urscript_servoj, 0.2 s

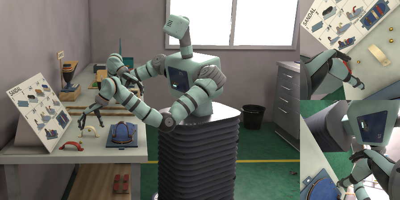R joints 60 44 -22 124 148 -111 -43, 366 -68 161, 20 46 -86, -90 43 2, 71, tips 13 -3 104, 18 81 105, 3 81 106. L joints 63 12 -7 85 58 -118 47, 642 95 83, -4 2 -100, -94 32 5, 77, tips 13 6 105, 18 -81 107, 3 -85 106. Torso joints 165. Base. Camera 1001 1307 548, -45 -85 -27, -88 47 1
servoj([1.0447, 0.7701, -0.3892, 2.1567, 2.5910, -1.9459, -0.7549]) # right
rq_move(31) # right
set_thumb([0.013, -0.003, 0.104]) # right
set_index([0.018, 0.081, 0.105]) # right
set_middle([0.003, 0.081, 0.106]) # right
servoj([1.1072, 0.2135, -0.1249, 1.4837, 1.0183, -2.0537, 0.8270]) # left
rq_move(12) # left
set_thumb([0.013, 0.006, 0.105]) # left
set_index([0.018, -0.081, 0.107]) # left
set_middle([0.003, -0.085, 0.106]) # left
set_torso([0.165])
set_base([0.000, 0.000, 0.0000])

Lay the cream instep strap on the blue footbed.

servoj([1.0431, 0.7691, -0.3900, 2.1561, 2.5901, -1.9459, -0.7558]) # right
rq_move(32) # right
servoj([1.1779, 0.2245, -0.2525, 1.4127, 1.0295, -1.9235, 0.8327]) # left
rq_move(11) # left
set_index([0.018, -0.084, 0.106]) # left
set_base([0.000, 0.000, 0.0001])
